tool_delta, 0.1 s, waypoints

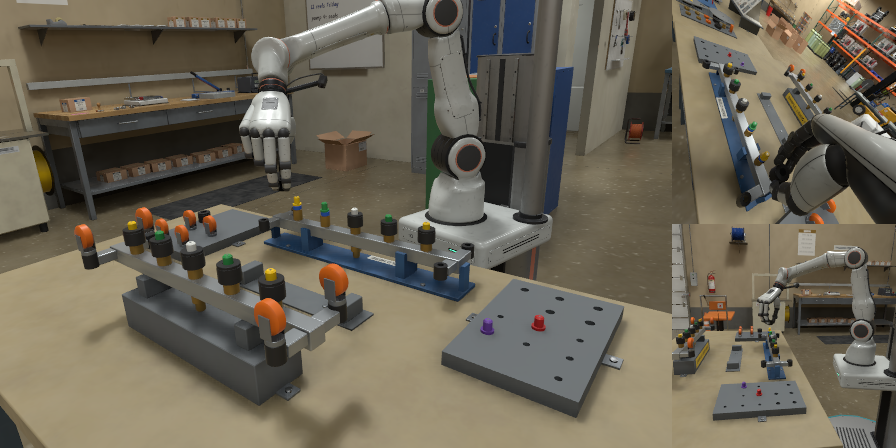R -132 253 1029, -2 100 0, -3 0 -100, 22, tips 22 43 176, 33 87 178, 8 85 177, -15 61 80, -31 59 72. Base. Camera 402, -2 33 94, 100 5 0

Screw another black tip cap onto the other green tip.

R562553493498504412486t502521494i498489496m500491496r501499500l501500500 B500500500
